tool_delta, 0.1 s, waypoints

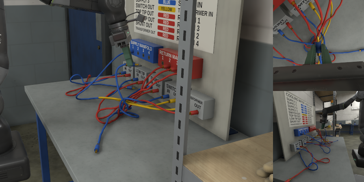R -22 266 1142, 29 96 -3, -10 0 -100, 13. Base. Camera 498, 0 31 95, 100 -1 0

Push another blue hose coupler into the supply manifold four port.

R476449492508500476487 B500500500
